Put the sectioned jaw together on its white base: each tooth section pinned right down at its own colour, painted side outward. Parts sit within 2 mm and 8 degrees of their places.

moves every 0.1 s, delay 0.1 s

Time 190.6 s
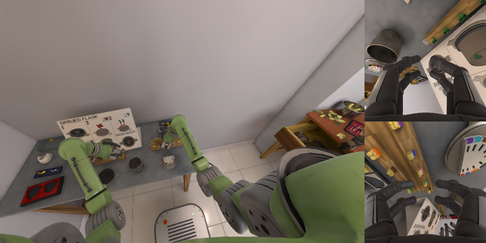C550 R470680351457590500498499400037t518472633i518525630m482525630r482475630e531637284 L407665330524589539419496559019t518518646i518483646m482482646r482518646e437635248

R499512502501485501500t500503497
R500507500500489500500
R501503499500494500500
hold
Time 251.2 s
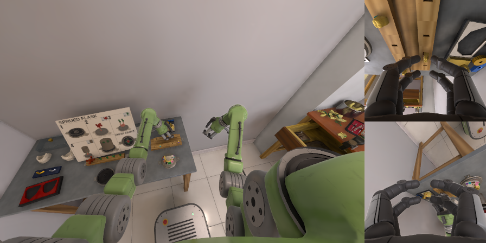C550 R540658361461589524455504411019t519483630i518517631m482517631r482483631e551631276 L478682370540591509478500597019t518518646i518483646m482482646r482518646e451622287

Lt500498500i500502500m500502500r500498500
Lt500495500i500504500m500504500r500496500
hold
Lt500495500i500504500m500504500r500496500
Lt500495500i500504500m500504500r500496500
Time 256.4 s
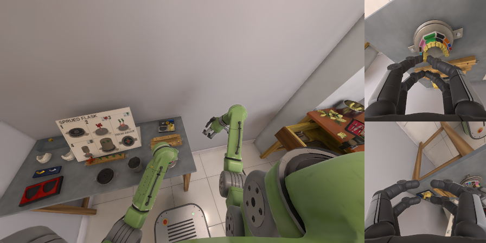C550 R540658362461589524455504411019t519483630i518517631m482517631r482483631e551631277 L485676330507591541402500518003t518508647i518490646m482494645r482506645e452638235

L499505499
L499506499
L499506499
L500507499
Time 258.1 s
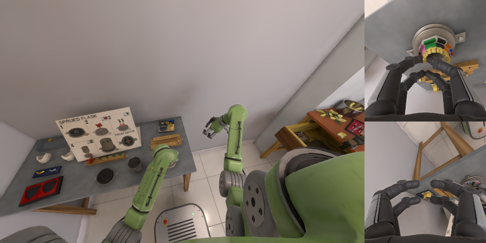C550 R540658362461589524455504411019t519483630i518517631m482517631r482483631e551631277 L484680330507591541402499518006t518510647i518488646m482493646r482507646e452639234

L500489499501501499500t500503500i500498500m500497500r500503500
L498487501501505499500t500506500i500494500m500492500r500508500
L495486504500509500500m500492500r500508500
L491487508500514500500t501504500i500497500
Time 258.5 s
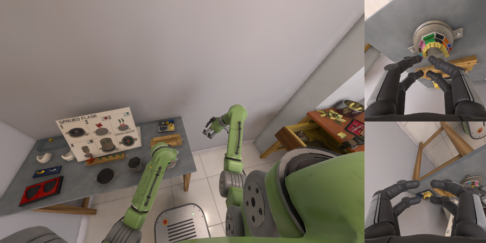C550 R540658362461589524455504411019t519483630i518517631m482517631r482483631e551631277 L484676331510591541403500522014t518515647i518484646m482488646r482512646e452638235

L489490512500518500500i500500501m500496501r500504501
L486494515501520500500
L485497516501520500500
L484499517500520500500
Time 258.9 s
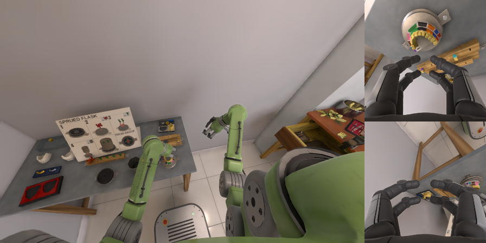C550 R540658362461589524455504411019t519483630i518517631m482517631r482483631e551631277 L480672336519591538411500546019t519517647i518482647m482483647r482517647e452638239

L484499517500520500500
L484499517501520499500
L484500517501520499500
L484501517500520500500
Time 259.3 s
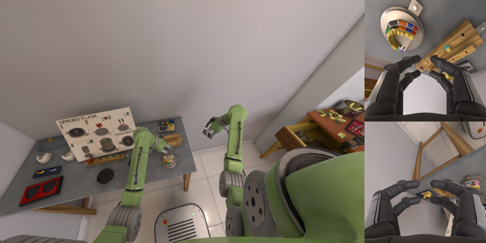C550 R540658362461589524455504411019t519483630i518517631m482517631r482483631e551631276 L474672343530590531428500569018t519517647i518483647m482483647r482517647e452636248

L484501517500520500500
L485504516501520500500
L487508514501520500500
L491511510501520500500
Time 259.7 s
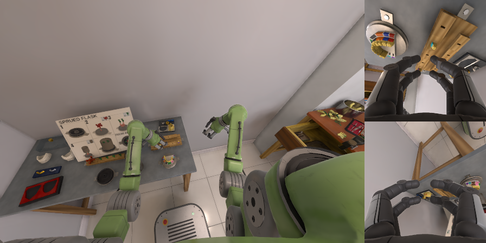C550 R540658362461589524455504411019t519483630i518517631m482517631r482483631e551631276 L468674350538590521451500587018t519517647i518483647m482483647r482517647e449633260

L494512506501519500500
L497515502501516500500
L499515500500512500500
L500512499500507500500
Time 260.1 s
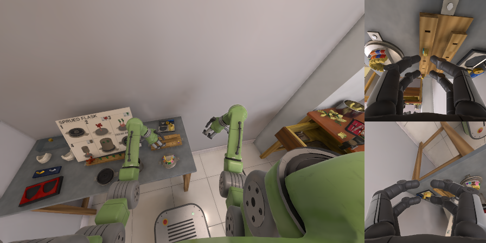C550 R540658361461589524455504411019t519483630i518517631m482517631r482483631e551631276 L466680352543590510476500597018t519517647i518483647m482483647r482517647e447631269

L499507499
hold
hold
L500499499
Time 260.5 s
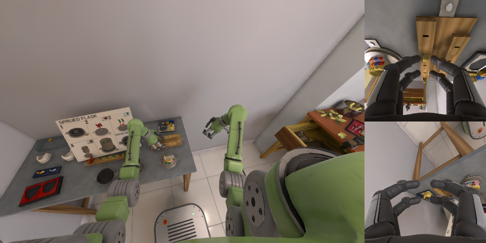C550 R540658361461589524455504411019t519483630i518517631m482517631r482483631e551631276 L466682352543590509478500598018t519517647i518483647m482483647r482517647e446631269

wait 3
Lt500495500i500506500m500505500r500495500
hold
Lt500495500i500506500m500506500r500494500
Lt500495500i500506500m500506500r500494500
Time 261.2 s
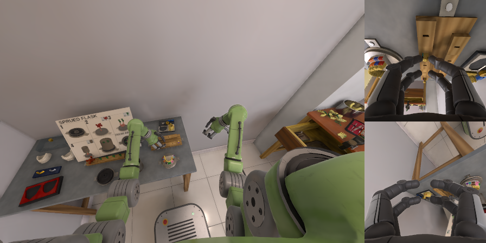C550 R540658361461589524455504411019t519483630i518517631m482517631r482483631e551631276 L466682352543590509478500598009t519513647i518487647m482486647r482514647e447631269

Lt500495500i500506500m500506500r500494500
Lt499500500i500501500m500506500r500494500
Lt500498499i500504498m500503499r500497499
Lt500495497i500509496m500505497r500495497
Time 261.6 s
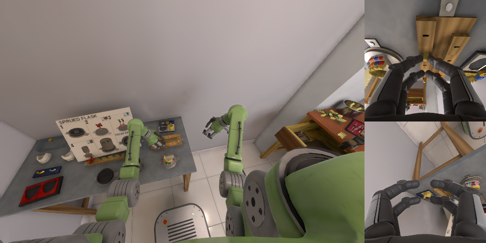C550 R540658361461589524455504411019t519483630i518517631m482517631r482483631e551631276 L466682352543590510478500598007t518512647i518489648m482493647r482507647e446631269

Lt500490496i500513494m500509495r500491495
Lt500490496i500514494m500510495r500490495
hold
Li500514494
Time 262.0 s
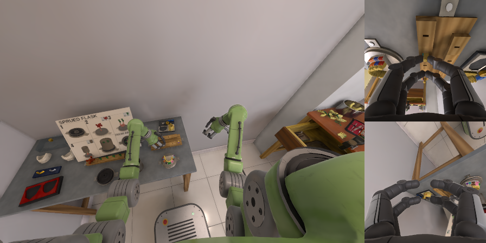C550 R540658361461589524455504411019t519483630i518517631m482517631r482483631e551631276 L466682352543590509478500598004t518510646i518490647m482494645r482506645e446631269

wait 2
L500497499
L500494499
L500490499
L500486498500499500500
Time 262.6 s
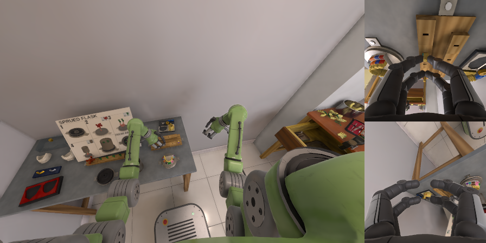C550 R540658361461589524455504411019t519483630i518517631m482517631r482483631e551631276 L466681352543590510478500598004t518510646i518490647m482494645r482506645e447631269

L501482497500496500500
L503479496500491500500
L505480493500486500500
L507483490500483500500
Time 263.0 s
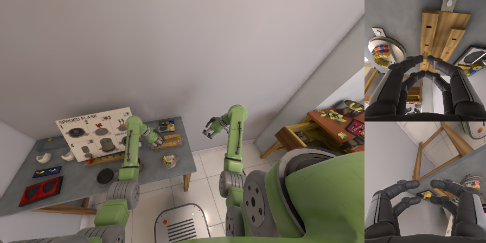C550 R540658361461589524455504411019t519483630i518517631m482517631r482483631e551631276 L467674351542590513470500595004t518510646i518490647m482494645r482506645e447630268

L510487488500482500500
L511491488500481500500
L511496487500481500500
L511498487500481500500
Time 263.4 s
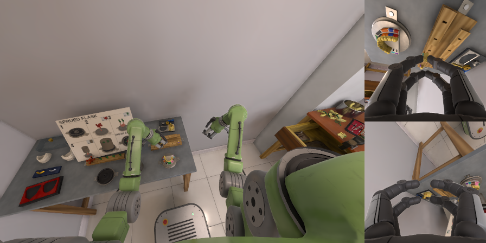C550 R540658362461589524455504411019t519483630i518517631m482517631r482483631e551631276 L471669348536590524446499584004t518510646i518490647m482494645r482506645e449633259

L511499487500481499500
L512499487500481499500
L511500487500481500500
L512500487500481500500
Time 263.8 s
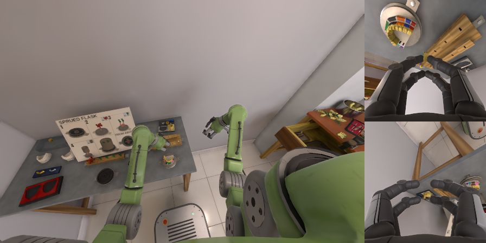C550 R540658362461589524455504411019t519483630i518517631m482517631r482483631e551631276 L475669343529590533425500566004t518510646i518490647m482494645r482506645e452635249

L512500487500481500500
L512500487500481500500
L511499488500481500500
L511500488500481499500
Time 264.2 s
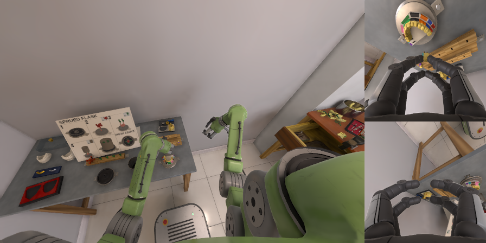C550 R540658362461589524455504411019t519483630i518517631m482517631r482483631e551631277 L480669338519590540410500543004t518510646i518490647m482494645r482506645e453636242

L511501489500481499500
L509504490500481500500
L507506492500481500500
L505509494500481500500
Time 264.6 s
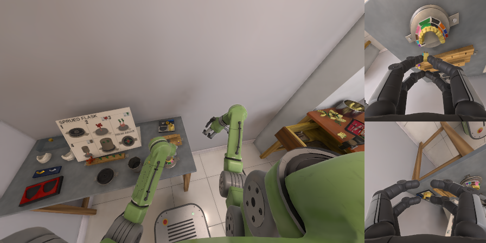C550 R540658362461589524455504411019t519483630i518517631m482517631r482483631e551631277 L484670334506590544401500514004t518510646i518490647m482494645r482506645e454636238

L502511496500484500500
L500512498500488500500
L500509499
L500506499500498500500
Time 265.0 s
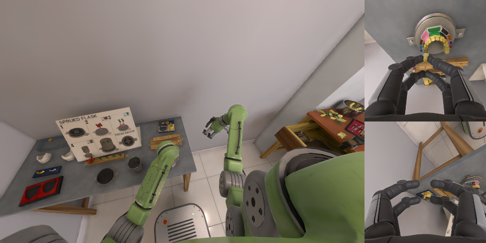C550 R540658362461589524455504411019t519483630i518517631m482517631r482483631e551631277 L484675334498590544400500497004t518510646i518490647m482494645r482506645e454636238

hold
hold
hold
L499500498
L499501497
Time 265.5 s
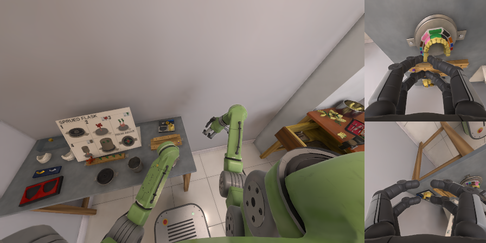C550 R540658362461589524455504411019t519483630i518517631m482517631r482483631e551631277 L484676334498590544400500496004t518510646i518490647m482494645r482506645e454637238

L499502497501500500500
L499502498
L499503499
L499505499
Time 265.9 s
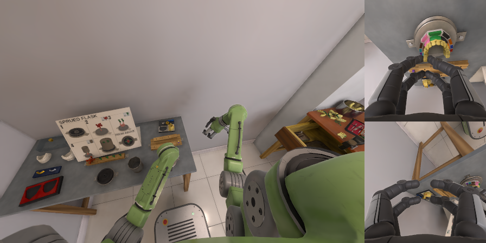C550 R540658362461589524455504411019t519483630i518517631m482517631r482483631e551631277 L484677333498590544400500496004t518510646i518490647m482494645r482506645e454637237

L500506499
L500506499i499514495
L500508499i499514495
L499509499i499514495
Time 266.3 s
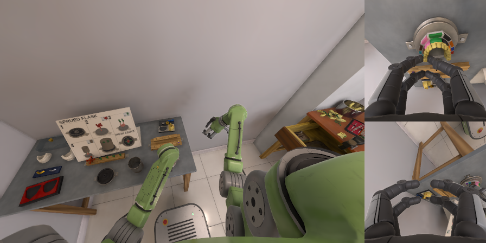C550 R540658362461589524455504411019t519483630i518517631m482517631r482483631e551631277 L484679333498590544400500496004t518510646i518490647m482494645r482506645e453637237

L499509499i499514494
L499509499i499514494
L499510498i499513495
L499511498i498513495
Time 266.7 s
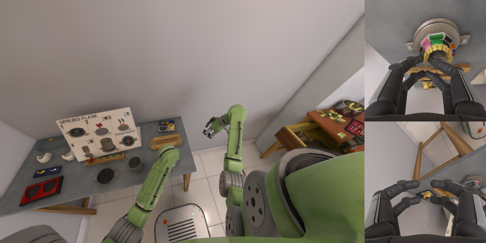C550 R540658362461589524455504411019t519483630i518517631m482517631r482483631e551631278 L485680334498589545400500496004t518510646i518491647m482494645r482506645e454638237

Li498513495
L498510499499500500500
hold
hold
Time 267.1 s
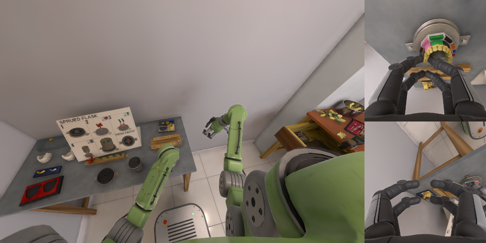C550 R540658362461589524455504411019t519483630i518517631m482517631r482483631e551631277 L484680334499590545400501496004t518510646i518491647m482494645r482506645e453638237

L499505498t500493498i500510496m500507497r500493497
L499501498t500498499i500504499m500502499r500498499
L499499499t500501500i500499500m500499500r500501500
L499497499t500501500i500499500m500499500r500501500
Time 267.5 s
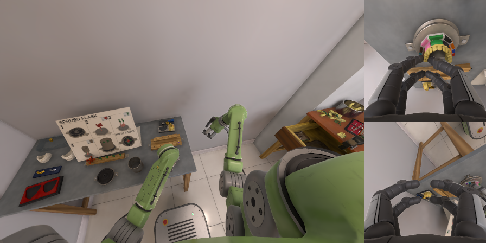C550 R540658362461589524455504411019t519483630i518517631m482517631r482483631e551631277 L484680333498590544400500496006t518511647i518490647m482493646r482507646e453637237

L499494499t500502500i500499500m500498500r500502500
L499490499t500502500i500498500m500498500r500502500
L500487500500504500500t500506500i500494499m500493500r500507500
L501486503500509500500t500504500m500492501r500508501
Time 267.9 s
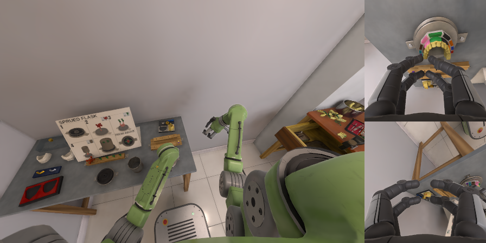C550 R540658362461589524455504411019t519483630i518517631m482517631r482483631e551631277 L484677333499590544400500497010t518514647i518488647m482491646r482509646e454637237

L503487507500514500500m500493501r500507501
L504489510501517500500i500498500
L505493513500519500500m500498500r500502500
L506497514500519500500m500498500r500502500
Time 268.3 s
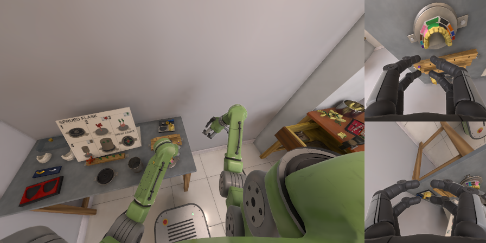C550 R540658362461589524455504411019t519483630i518517631m482517631r482483631e551631277 L486673337508590544401500517018t518517647i518483646m482484647r482516647e454636239

L506498515500519500500m500499500
L507500515500519500500
L507500515500519500500
L506499515500519500500
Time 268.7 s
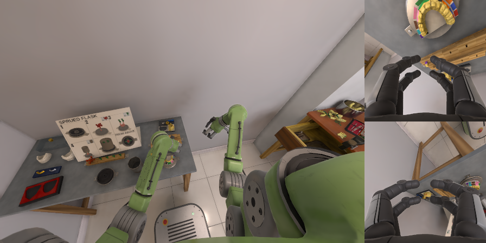C550 R540658362461589524455504411019t519483630i518517631m482517631r482483631e551631277 L489672343519590539410500543018t518517647i518483646m482483647r482518647e455635246

L506499515501519500500
L506499515501519500500
L507499515500519500500
L507499515500520500500
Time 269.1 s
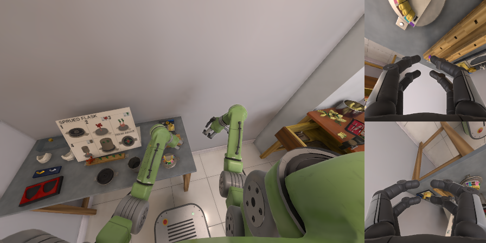C550 R540658362461589524455504411019t519483630i518517631m482517631r482483631e551631276 L492672349529590533425500566018t518517647i518483646m482483647r482518647e456634254

L507500515500520500500
L507502515500519500500
L506504514500518500500
L505507512500519500500
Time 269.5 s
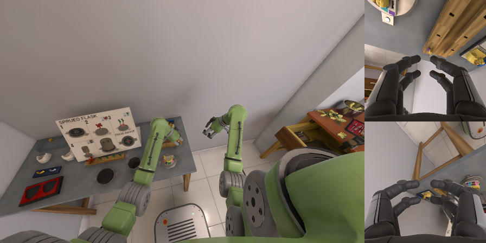C550 R540658362461589524455504411019t519483630i518517631m482517631r482483631e551631276 L496673356536590524446500584018t518517647i518483646m482483647r482518647e458630265

L503510508500519500500
L502512505501518500500
L500515502501515500500
L499515501500512500500
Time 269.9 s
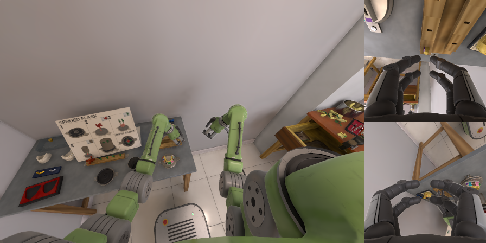C550 R540658361461589524455504411019t519483630i518517631m482517631r482483631e551631276 L497678359541590513470500595018t518517647i518483646m482483647r482518647e458627274

L499512499500507500500
L500507499
hold
hold
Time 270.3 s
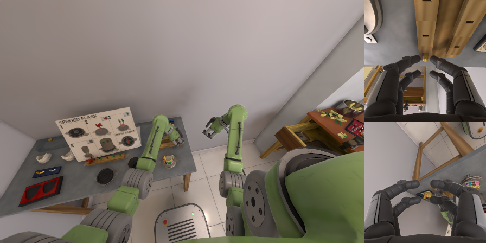C550 R540658361461589524455504411019t519483630i518517631m482517631r482483631e551631276 L497683359542590509478500598018t518517647i518483646m482483647r482518647e458626277

L499499499
hold
Lt500497500i500502500m500503500r500497500
Lt500495500i500504500m500505500r500495500
Lt500495500i500504500m500505500r500495500
Lt500495500i500504500m500505500r500495500
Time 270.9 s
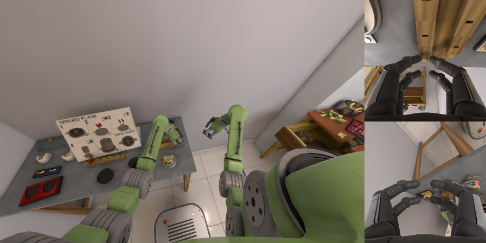C550 R540658361461589524455504411019t519483630i518517631m482517631r482483631e551631276 L497683359542590510478500598014t518514647i518484646m482485647r482516647e458626277

Lt500495500i500505500m500505500r500495500
Lt500495500m500505500r500495500
Lt501500500i500499500m500505500r500495500
Lm500505500r500495500
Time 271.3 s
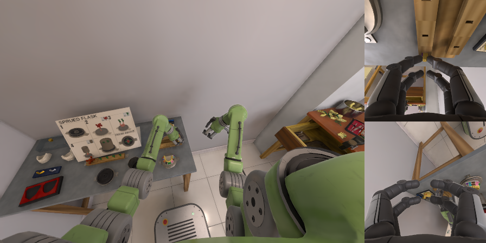C550 R540658361461589524455504411019t519483630i518517631m482517631r482483631e551631276 L497682360542590510478500598006t518510647i518487647m482491647r482510647e458626277

Lt500496498i500506498m500503498r500497498
Lt500492497i500511496m500507496r500493496
Lt500489496i500515495m500510494r500490494
Li500513495
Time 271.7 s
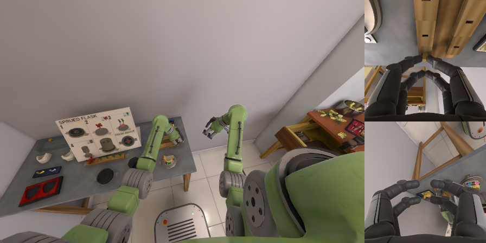C550 R540658361461589524455504411019t519483630i518517631m482517631r482483631e551631276 L497682359542590510478500598005t519509647i518488647m482494646r482506646e458626277

Lt500491496i500513495
Lr500491496
hold
hold
L499497498
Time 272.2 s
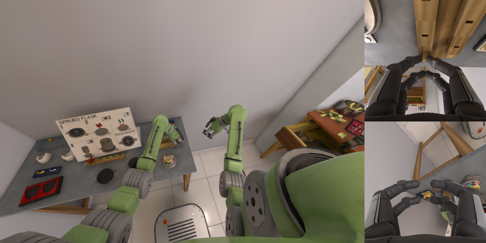C550 R540658361461589524455504411019t519483630i518517631m482517631r482483631e551631276 L497682359542590510478500598004t519508647i518488647m482495645r482506645e458626277

L499494498
L499490499
L500486498500499500500
L499482497500496500500
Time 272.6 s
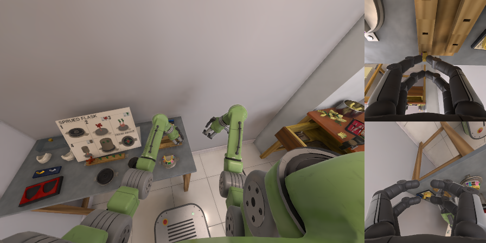C550 R540658361461589524455504411019t519483630i518517631m482517631r482483631e551631276 L497679359542590510477500597004t519508647i518488647m482495645r482506645e458626277

L498479495500491500500
L496479492500486500500
L494483489500483500500
L493488487500481499500
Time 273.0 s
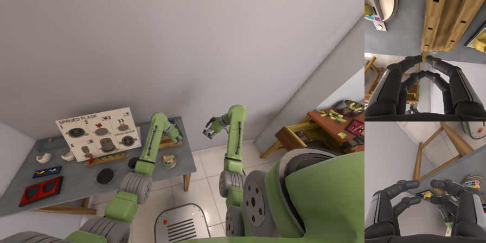C550 R540658361461589524455504411019t519483630i518517631m482517631r482483631e551631276 L496671357539590518461499592004t519508647i518488647m482495645r482506645e458627271

L492492486500480499500
L492495486500481500500
L492497486500481500500
L493499486500481500500
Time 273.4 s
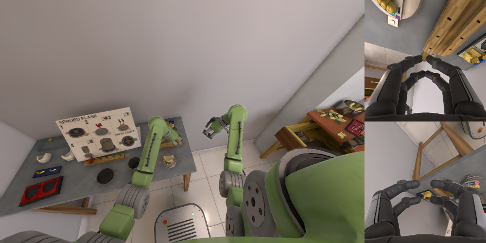C550 R540658362461589524455504411019t519483630i518517631m482517631r482483631e551631276 L493669353534590527440499580004t519508647i518488647m482495645r482506645e457630263

L493500486500480500500
L493499486500480500500
L493500485500481500500
L492500485500481500500
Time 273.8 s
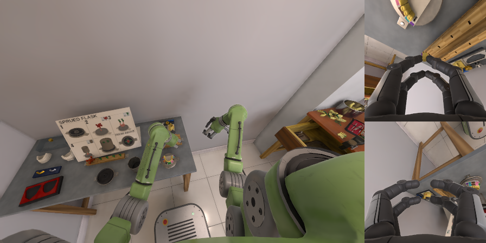C550 R540658362461589524455504411019t519483630i518517631m482517631r482483631e551631276 L490669347525590536418499557004t519508647i518488647m482495645r482506645e456633252

L492500486500481500500
L493500486500481500500
L493500487500481500500
L493500486499480500500
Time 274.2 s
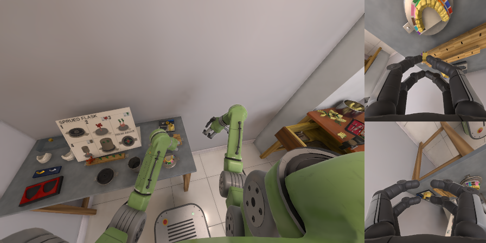C550 R540658362461589524455504411019t519483630i518517631m482517631r482483631e551631277 L487669342515590541407500536004t519508647i518488647m482495645r482506645e455634246

L492500486500480500500
L493501487500481500500
L494504489500481500500e500503493
L496506492500480500500e502503497
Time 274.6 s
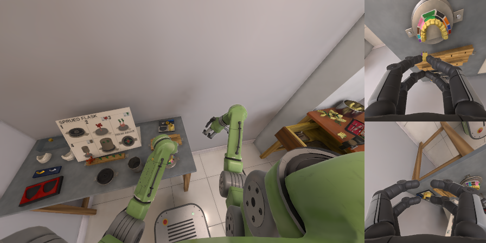C550 R540658362461589524455504411019t519483630i518517631m482517631r482483631e551631277 L484669337504590544400500509004t519508647i518488647m482495645r482506645e455634241

L498509495500481500500e503502501
L499510497500484500500e503500503
L500512498500488500500e503501503
L500509499500493500500
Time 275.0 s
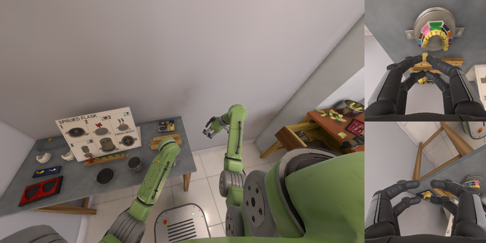C550 R540657362461589524455504411019t519483630i518517631m482517631r482483631e551630277 L483673336493590543401500484004t519508647i518488647m482495645r482506645e455635241

L500506499
L499502499
hold
hold
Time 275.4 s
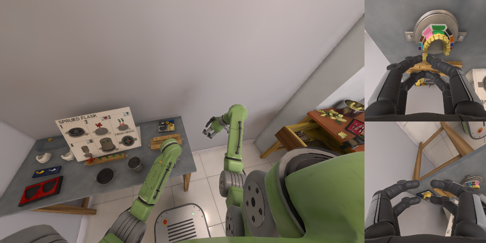C550 R540657362461589524455504411019t519483630i518517631m482517631r482483631e551630277 L483675336491590543402500480004t519508647i518488647m482495645r482506645e456635241

hold
L500500497
L500501496
L500502497
L500502498
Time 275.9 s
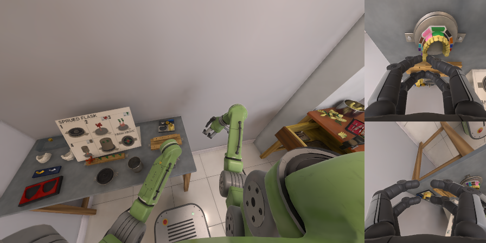C550 R540657362461589524455504411019t519483630i518517631m482517631r482483631e551630277 L483676335491590543402500480004t519508647i518488647m482495645r482506645e456635240

L500503499
L500505499
L499506499
L499506499
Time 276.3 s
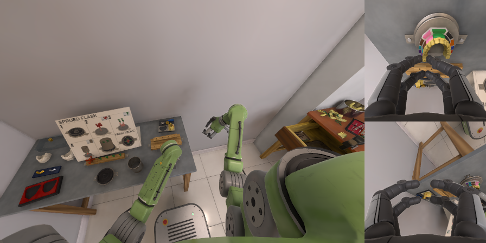C550 R540657362461589524455504411019t519483630i518517631m482517631r482483631e551630277 L483678335491590543402500480004t519508647i518488647m482495645r482506645e455635240

L499507499
L500508499
L499509499
L499508499
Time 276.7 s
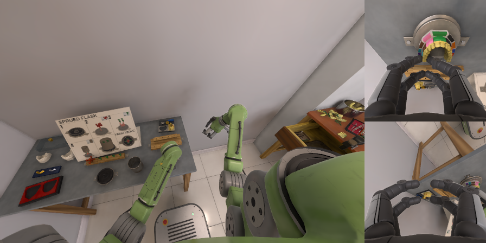C550 R540657362461589524455504411019t519483630i518517631m482517631r482483631e551630277 L483679336491590543402500480004t518508647i518488647m482495645r482506645e455636240

L499509498
L499510498
hold
L499510499
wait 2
